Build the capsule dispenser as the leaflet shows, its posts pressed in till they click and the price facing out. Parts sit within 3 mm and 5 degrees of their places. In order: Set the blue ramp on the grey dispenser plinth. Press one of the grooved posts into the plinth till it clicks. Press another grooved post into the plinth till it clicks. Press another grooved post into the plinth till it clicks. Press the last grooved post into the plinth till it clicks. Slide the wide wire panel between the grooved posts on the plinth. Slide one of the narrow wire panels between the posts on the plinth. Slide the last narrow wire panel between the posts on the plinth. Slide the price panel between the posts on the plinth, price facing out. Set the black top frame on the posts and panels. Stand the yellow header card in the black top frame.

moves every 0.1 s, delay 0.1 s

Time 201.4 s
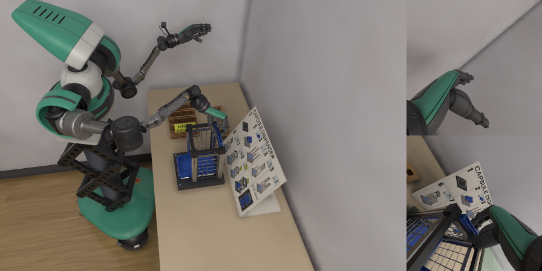C549 R519741461510587452597501522011t514534624i523561626m507559626r490543556l478541551e438688412 L502694591592489462464517408096t515512623i521394624m504394625r487393622l472396602e396769570

R500499499i500502500m500502500
R500497500t501492500i500508500m500507500r500500503l500500502
R500494500t501489500i500510500m500509500r500499504l500499503
R500490500t500492500i500507500r500498507l501498506
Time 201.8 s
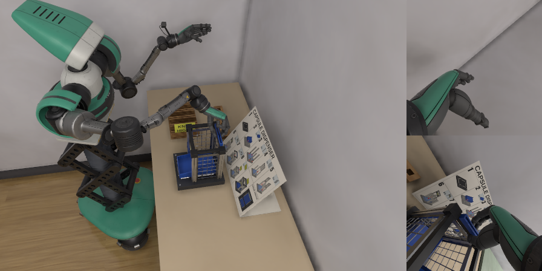C549 R519740460510587452597501522025t515527624i523568626m507566626r490542558l478541553e438687412 L502694591592489462464517408096t515512623i521394624m504394625r487393622l472396602e396769570

R500485500t500497500i500501500
R500481500r500501503l500500503
R500479500r500500502l500500502
R499482499r500500502l500500502
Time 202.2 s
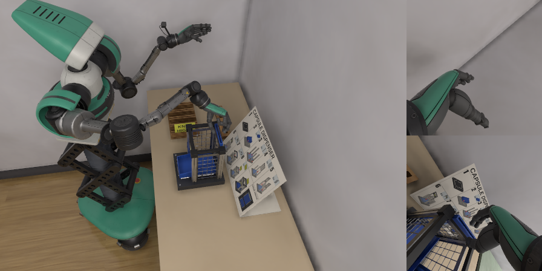C549 R519734460510587452597501522030t515524624i523569626m507569626r490542564l478540558e437685412 L502694591592489462464517408096t515512623i521394624m504394625r487393622l472396602e396769570

R499486500
R500492500r500499501
Rr500499501
hold
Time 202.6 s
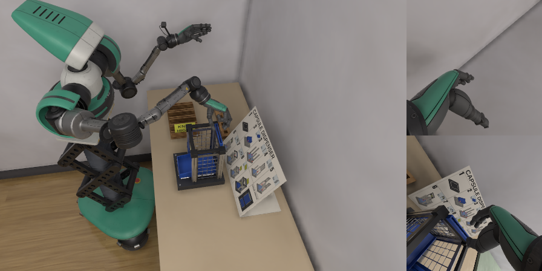C549 R519730460510587452597501522030t515524624i523569626m507569626r490540566l478540559e437684412 L502694591592489462464517408096t515512623i521394624m504394625r487393622l472396602e396769570

hold
R496499504500497500500t500505500i500494500m500494500
R491499509501492499500e496496493
R486499515501487499500t500505500m500495499
R483500519501483499500t500505499i500497499m500497499
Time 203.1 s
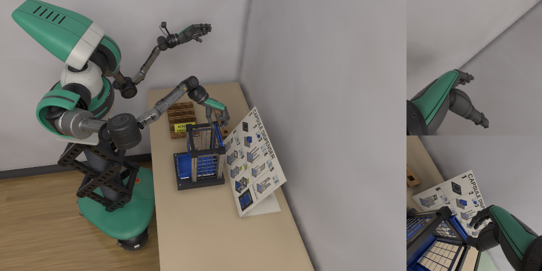C549 R517730464516587454595500532020t515529624i523563626m507564626r490540566l478540559e435683409 L502694591592489462464517408096t515512623i521394624m504394625r487393622l472396602e396769570

R482500521501481500500t501513496i500493498m499493497r500500498l501500498
R482500521501481500500t499500500i500501500m499500500r499500500l501499500
R481499521501481499500t499497501m500502501r500500501
R481500521502481499500r500500501
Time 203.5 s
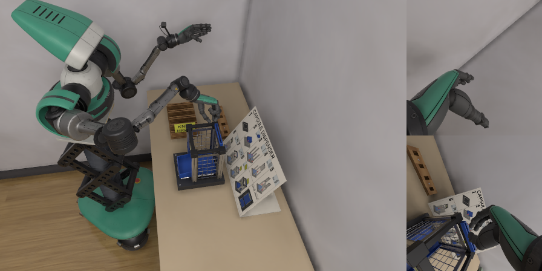C549 R509730473528587461583499556014t515533624i523562625m506562625r490540566l479539559e433684404 L502694591592489462464517408096t515512623i521394624m504394625r487393622l472396602e396769569

R481500521502481500500l500500501e494500490
R482500521501481500500
R482499521501481499500
R482500521501480499500
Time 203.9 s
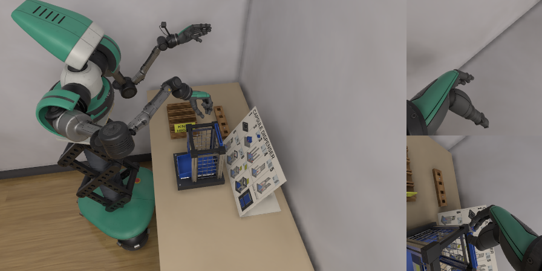C549 R502730482539588471564497577017t515531624i523564625m506563625r490540566l479539560e431684401 L502694591592489462464517408096t515512623i521394624m504394625r487393622l472396602e396769569

R482499521501480500500
R482500521501481500500
R482500521502481500500
R482500521502481499500
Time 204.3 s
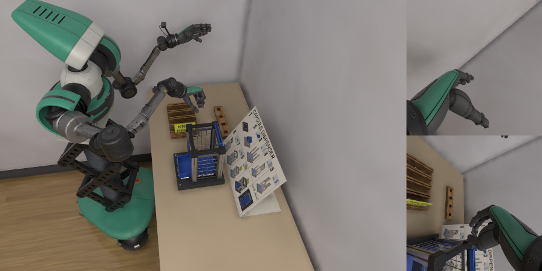C549 R495730492545588485540495591017t514531624i523564625m506563625r490540566l479539560e431686399 L502694591592489462464517408096t515512623i521394624m504394625r487393622l472396602e396769569

R482500520501481499500e500502498
R482500520501481499500e501501501
R483501521501480500500e502502502
R483505521501480500500
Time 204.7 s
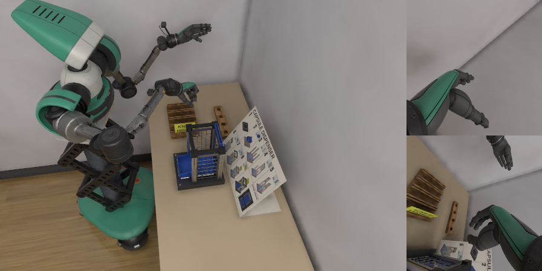C549 R488730501549587499514493599017t514531624i523564625m506563625r490540566l479539560e431687400 L502694591592489462464517408096t515512623i521394624m504394625r487393622l472396602e396769569

R483513521501481500500
R483523520501481500500
R485535518501483500500
R488545515501486499500
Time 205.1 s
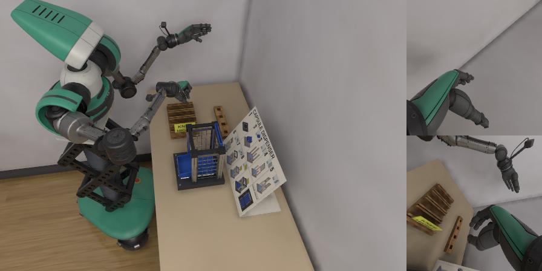C549 R481739510548587513487492599017t514531624i523564625m506563625r490540566l479539560e433694402 L502695591592489462464517408096t515512623i521394624m504394625r487393622l472396602e396768569

R492553510501490500500e505526506
R495555506501494500500
R498554503
R499550501
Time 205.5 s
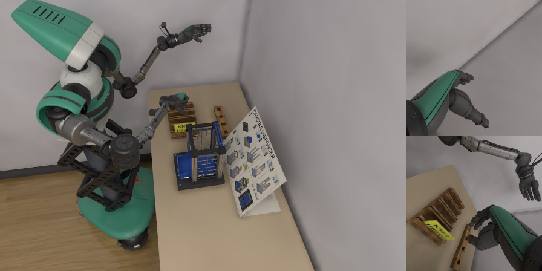C549 R479761513546587518478491597017t514531624i523564625m506563625r490540566l479539560e435705404 L502695591592490462464517408096t515512623i521394624m504394625r487393622l472396602e396769570

R499539500
R500527500
R500514500
hold
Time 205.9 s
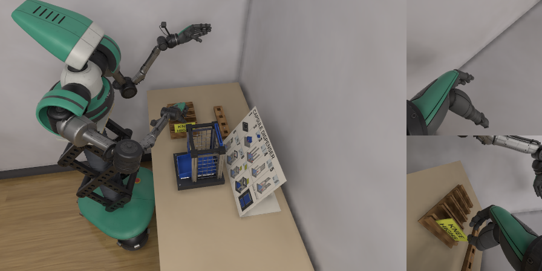C549 R479773513546587518478491597017t514531624i523564625m506563625r490540566l479539560e435711406 L502694591592489462464517408096t515512623i521394624m504394625r487393622l472396602e396769570

hold
hold
R501509500
R502519501t501502500i500498500m500497500e501506505
R501523501500500501500t501505500i500495500m500495500
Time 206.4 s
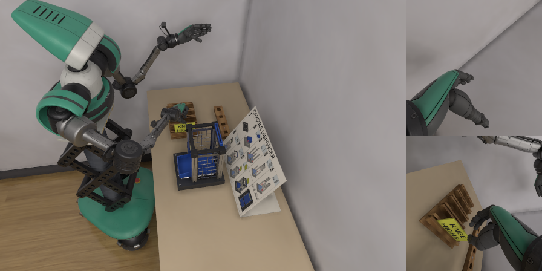C549 R479776513546587518478491597017t515531624i523564625m506563625r490540566l479539560e435713406 L502694591592489462464517408096t515512623i521394624m504394625r487393622l472396602e396769569

R501519501m500495500
R500513500t500504500i500495500m500494500
Rt500504500i500495500m500495500
Ri500495500m500494500
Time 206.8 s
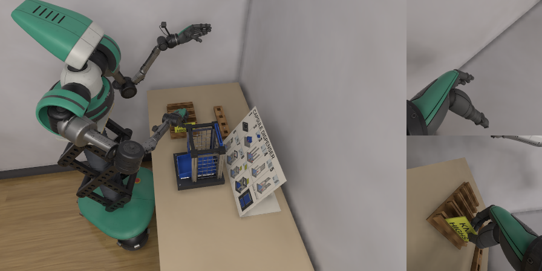C549 R479783513546587518478491597006t515536624i523558626m506556626r490540566l479539560e435715408 L502695591592489462464517408096t515512623i521394624m504394625r487393622l472396602e396769569

Rt500504500i500495500m500495500
R500500500t500501500i500498500m500499499
Rt502522491i498490496m499490494r500501498l500500498
Rt506541475i496481489m498480486r500500497
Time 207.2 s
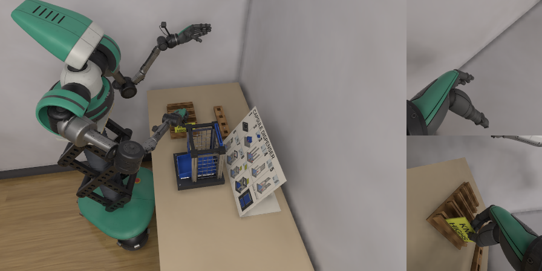C549 R479783513546587518478491597001t515537625i523554626m506553626r490540566l479539560e435715408 L502694591592489462464517408096t515512623i521394624m504394625r487393622l472396602e396769569

Rt509551461i494474484m497474481r500500497l501500497
Rt509548463r500500497
Rt509548463i495473484m497473481r500500497l501501497
R500498500r500500497
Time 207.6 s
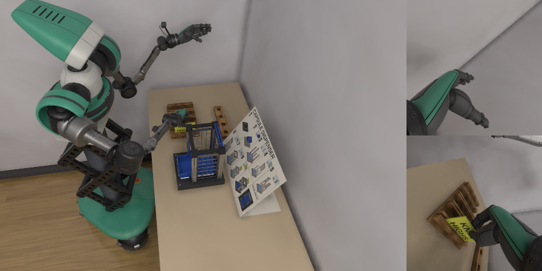C549 R479783513546587519478491597000t515541623i523553625m506553625r490540562l479539556e435715408 L502694591592489462464517408096t515512623i521394624m504394625r487393622l472396602e396769569

R500490500r500500497l500500498
R500480500r500500497l500500498
R499471500
R499465499
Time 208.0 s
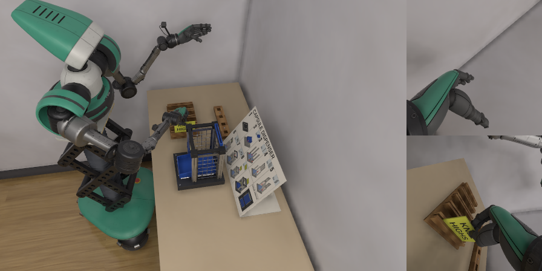C549 R479778514546587519478491597000t515541623i523553625m507553625r490540559l479540553e435712407 L502694591592489462464517408096t515512623i521394624m504394625r487393622l472396602e396769569

R500456499r500501498l500501498e500477493
R500449500e501473496
R500445500e499473494
R499445500r499502499l500501499e499476497
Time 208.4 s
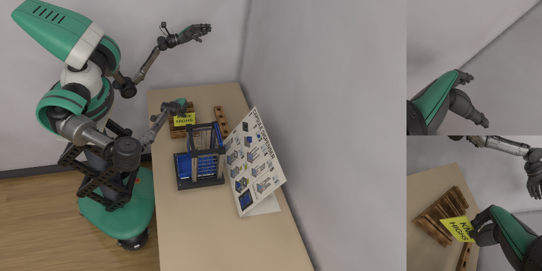C549 R479759513546587519478491597000t515541623i523553625m507553625r491541557l479541551e435702404 L502694591592489462464517408096t515512623i521394624m504394625r487393622l472396602e396769569

R500445499500501500500e498477496
R502445497500502500500e497476496
R506446492500506500500e495474495
R510448488500511500500e494473496
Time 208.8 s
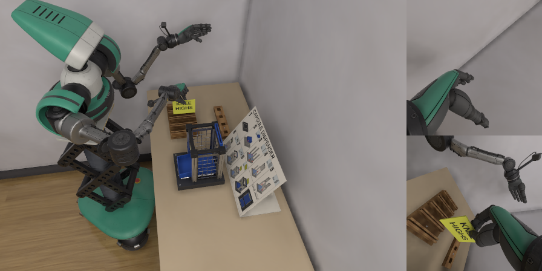C549 R480736513546587518480491598000t515541623i523553625m507553625r490542556l478541551e434692403 L502695591592489462464517408096t515512623i521394624m504394625r487393622l472396602e396769569

R512457484500515500500e493476494
R515467481500518500500e492478495
R517478479500519500500e492481495
R518486479500519500500
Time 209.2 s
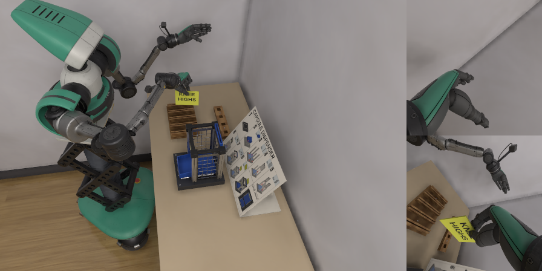C549 R485720505549587507502491600000t515541623i523553625m507553625r490542556l478541551e430683400 L502695591592489462464517408096t515512623i521394624m504394625r487393622l472396602e396769569

R517491479500519500500
R516495479500519500500
R517495479500519500500
R517496479500520500500
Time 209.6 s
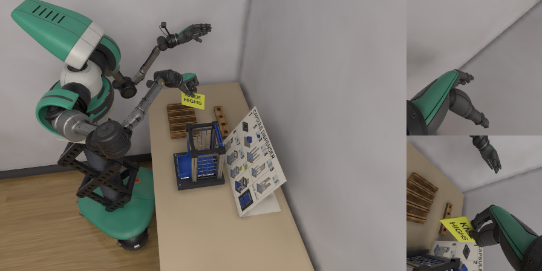C549 R492717496549587494529490595000t515541623i523553625m507553625r490542556l478541551e428680399 L502694591592489462464517408096t515512623i521394624m504394625r487393622l472396602e396768569

R518495479500520500500
R518495479500519500500
R517495479500519499500e499491504
R517496479499519499500
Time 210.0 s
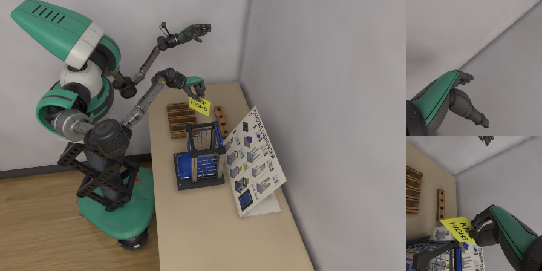C549 R500715486545587481554490584000t515541623i523553625m507553625r490542556l478541551e428677399 L502694591592489462464517408096t515512623i521394624m504394625r487393622l472396602e396769569

R517496479499519500500
R518495479500519500500
R518495479500519500500
R518495479500519500500
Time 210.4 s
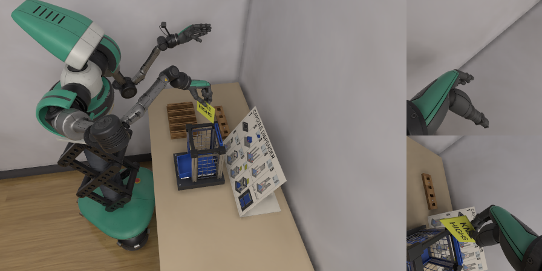C549 R507713477538587469575490566000t515541623i523553625m507553625r490542556l478541551e429675402 L502694591592489462464517408096t515512623i521394624m504394625r487393622l472396602e396769569

R518495479500519500500
R518496479500519500500
R518496479500519500500e504493512
R517497480500519500500
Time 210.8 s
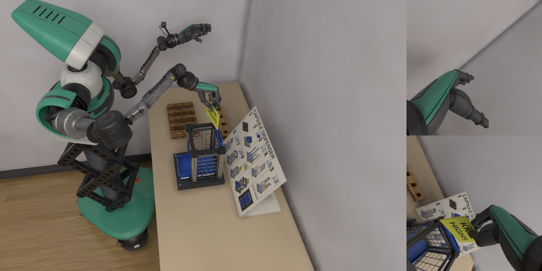C549 R514712468528587461590491543000t515541623i523553625m507553625r490542556l478541551e431674406 L502694591592489462464517408096t515512623i521394624m504394625r487393622l472396602e396769569

R515501483500516500500
R511510486499512500500
R507516492499507500500
R503519496t508547464m497472480r500501500
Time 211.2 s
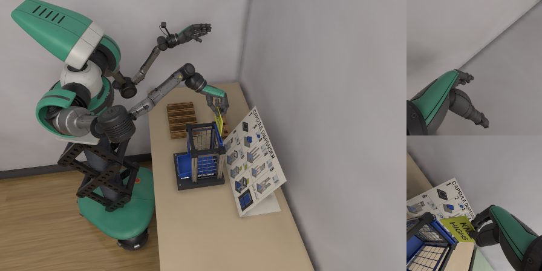C549 R519713461519587455597491524000t515541623i523553625m507553625r490542556l478541551e433674410 L502695591592489462464517408096t515512623i521394624m504394625r487393622l472396602e396769569

R500513499500501499500
hold
hold
hold
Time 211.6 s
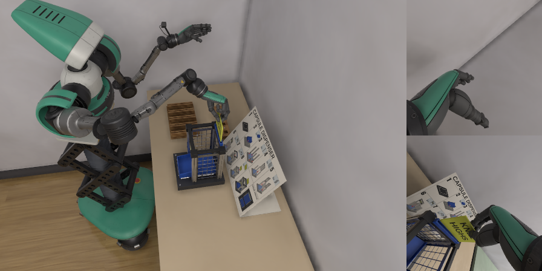C549 R519718460519587455597490522000t515541623i523553625m506553625r490543556l478541551e433676410 L502694591592489462464517408096t515512623i521394624m504394625r487393622l472396602e396769569

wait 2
R500499500500499500500
R500500499
R500500499500498500500
hold
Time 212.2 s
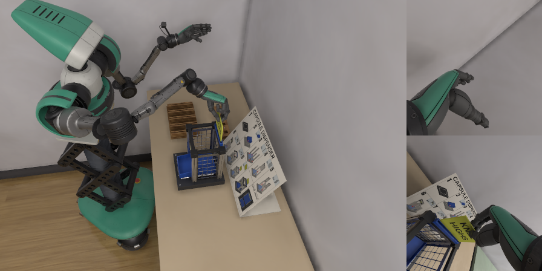C549 R519718460519587455597490523000t515541623i523553625m506553625r490543556l478541551e433676409 L502694591592489462464517408096t515512623i521394624m504394625r487393622l472396602e396769569

R500500499500499500500
R500500499500499500500
R500502499
R500503500
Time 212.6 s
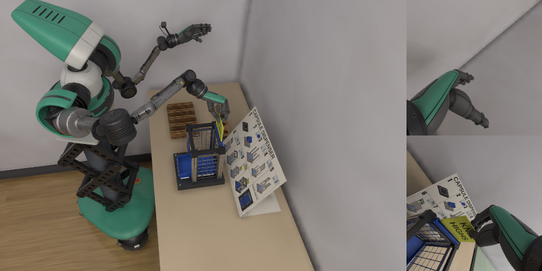C549 R520718460520587455596490525000t515541623i523553625m506553625r490543556l478541551e433676408 L502694591592489462464517408096t515512623i521394624m504394625r487393622l472396602e396769569

R500505500
R500505500
R499505500
R499504500
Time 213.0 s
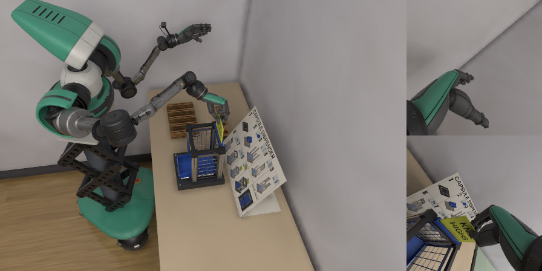C549 R520720460520587455596490525000t515541623i523553625m506553625r490543556l478541551e433677408 L502694591592489462464517408096t515512623i521394624m504394625r487393622l472396602e396769569

R500504500
R500505500
R500505501
R499504501
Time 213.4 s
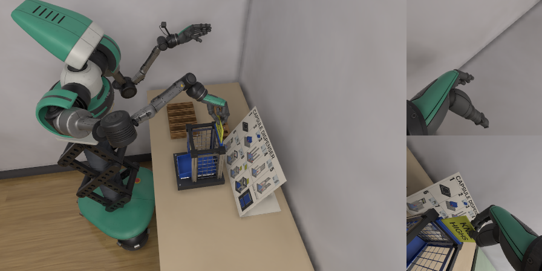C549 R520722460520587455596490525000t515541623i523553625m506553625r490543556l478541551e433678408 L502694591592489462464517408096t515512623i521394624m504394625r487393622l472396602e396769569

R499502500
hold
R500500500
hold
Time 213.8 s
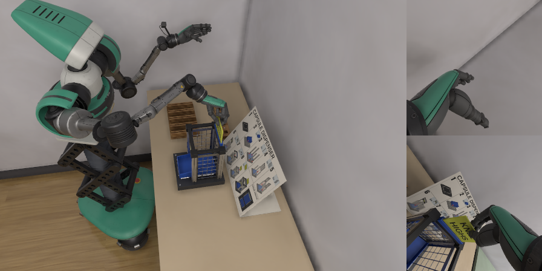C549 R520723460520587455596490525000t515541623i523553625m506553625r490543556l478541551e433678408 L502694591592489462464517408096t515512623i521394624m504394625r487393622l472396602e396769569

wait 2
R500500500t503527486i497486493m499485491
Rt501500500i500499500m500499500
Rt500499500i500501500m501501500
Rt500499500i500502500m501502500
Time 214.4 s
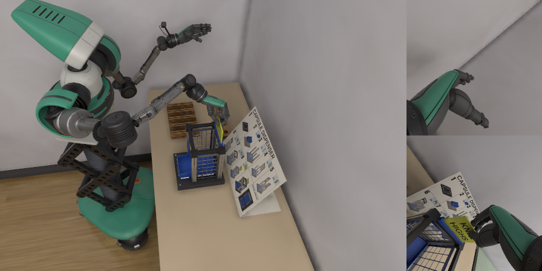C549 R520723460520587455596490525001t515538624i523554625m506554626r490543556l478541551e433678408 L502694591592489462464517408096t515512623i521394624m504394625r487393622l472396602e396769569

Rt500500499i500502499m500502499
Rt500499500i500502500m500502500
R499499500t500493500i500508500m500509500r500498503l500499503
R499497500t500492501m500508500r500497504
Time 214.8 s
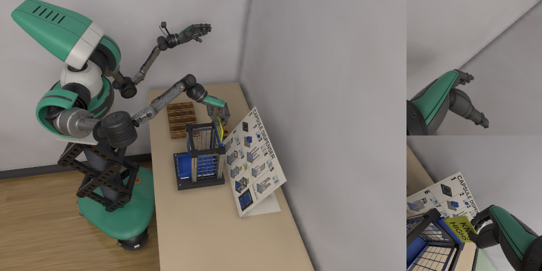C549 R519723460520587455596490525007t515536623i523558625m506558625r490543557l478541551e433678408 L502694591592489462464517408096t515512623i521394624m504394625r487393622l472396602e396769569

R500493500t500494501i500505500m500505500r500498507l501498506
R500491500l500499504
R500489500r500500504l500500502e498493501
R500488500r500500502l500500502
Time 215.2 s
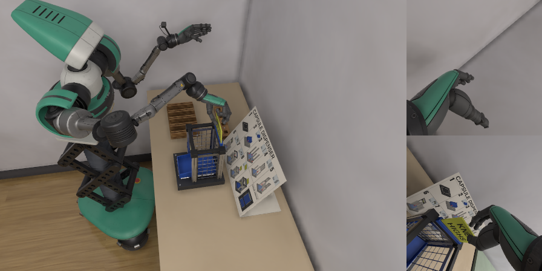C549 R519720460520587455596490525018t515530624i523563625m506563625r490540564l478539557e433677408 L502694591592489462464517408096t515512623i521394624m504394625r487393622l472396602e396769569

R500490500r500500502l501499502
R499493500r500500502l501499502
R500496500l501500502
hold
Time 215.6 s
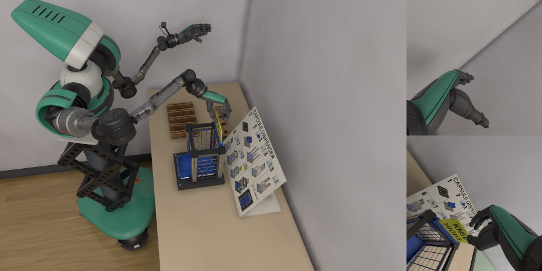C549 R519717460520587455596490525018t515530624i523563625m506563625r490540566l479539559e433675408 L502694591592489462464517408096t515512623i521394624m504394625r487393622l472396602e396768569

hold
hold
R499489500
R497478499t500497500i500503500m500503500
R491467499t500492500i500509500m500509500
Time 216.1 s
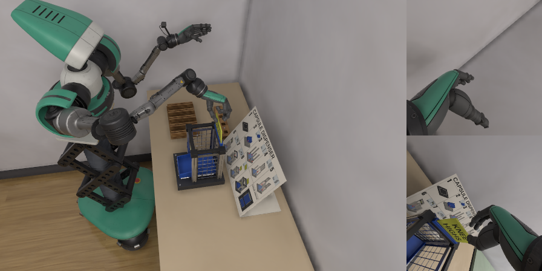C549 R519714460521587455596490525018t515530624i523563625m506563625r490540566l479539560e432674409 L502695591592490462464517408096t515512623i521394624m504394625r487393622l472396602e396768569

R484464497t500487500i500514500m500514500e490484495
R472465496t500485500i500515500m500515500e484482488
R461471494499500500500
R454480493
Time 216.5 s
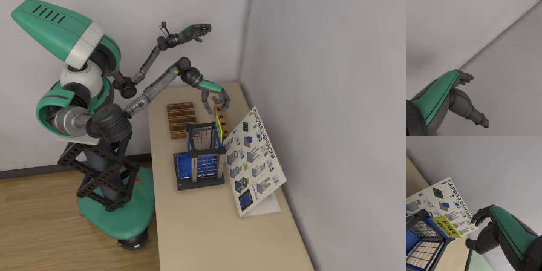C549 R511701459521587455596490525048t515515625i523579625m506579625r490540566l479539560e426668404 L502695591592489462464517408096t515512623i521394624m504394625r487393622l472396602e396769569

R454488493500500500500
R463494494
R474497496
R487499498
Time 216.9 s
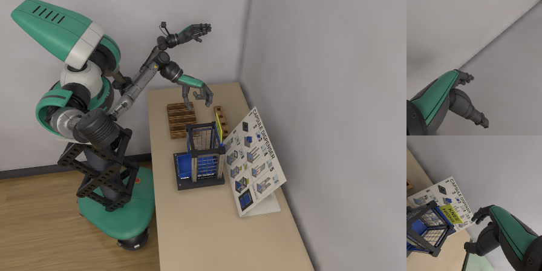C549 R494696456522587455596489526054t515512625i523581625m506582625r490540566l479539560e420667396 L502694591592489462464518408096t515512623i521394624m504394625r487393622l472396602e396769569

hold
R500500500
hold
hold
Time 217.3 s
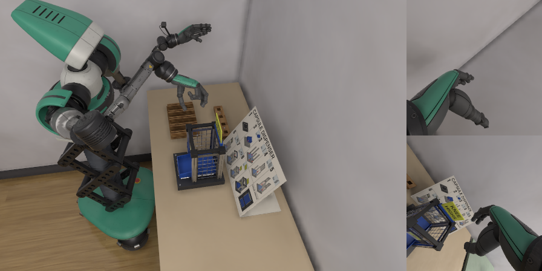C549 R492696456521587455596490525054t515512625i523581625m506582625r490540566l479539560e420667396 L502695591592489462464517408096t515512623i521394624m504394625r487393622l472396602e396769569

hold
hold
hold
hold
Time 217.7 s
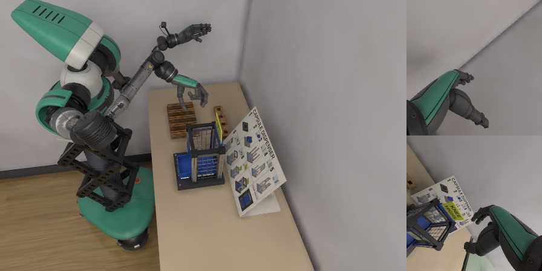C549 R492696456521587455596490525054t515512625i523581625m506582625r490540566l479539560e420667396 L502694591592489462464517408096t515512623i521394624m504394625r487393622l472396602e396769569

hold
hold
hold
hold
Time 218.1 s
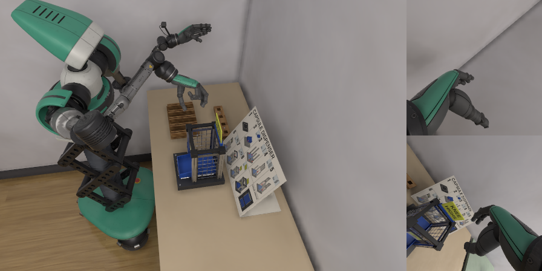C549 R492696456521587455596490525054t515512625i523581625m506582625r490540566l479539560e420667396 L502694591592489462464517408096t515512623i521394624m504394625r487393622l472396602e396769569

done
